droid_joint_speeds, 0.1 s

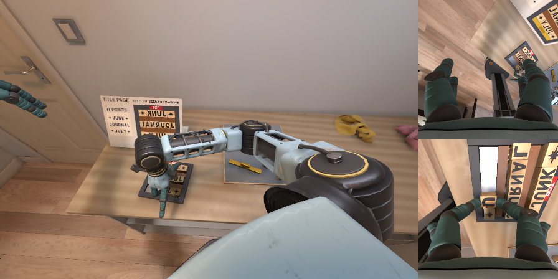R joints 52 27 -71 111 59 -101 120, 385 -53 66, 0 1 -100, 70 -71 -1, 21, tips 19 -18 131, 19 19 132, -19 94 113, -19 -94 114. L joints 128 18 -122 56 -51 97 -60, 564 170 381, 0 0 -100, 0 -100 0, 112, tips 19 66 131, 19 -66 131, -19 -66 131, -19 66 131. Torso joints 704. Base. Head -36 50. Camera 116 -45 600, 52 -38 -77, -59 -81 0

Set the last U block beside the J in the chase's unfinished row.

[-0.08, 0.01, -0.07, -0.05, -0.10, 0.11, -0.03, 0.94, 0.000, 0.000, 0.000, 0.000, 0.000, 0.000, 0.000, 0.000, 0.000, 0.000, 0.000, 0.000, 0.00, 0.00, 0.00, 0.00, 0.00, 0.00, 0.00, 0.00, 0.000, 0.000, 0.000, 0.000, 0.000, 0.000, 0.000, 0.000, 0.000, 0.000, 0.000, 0.000, 0.000, 0.000, 0.000, 0.00, 0.00, 0.00]
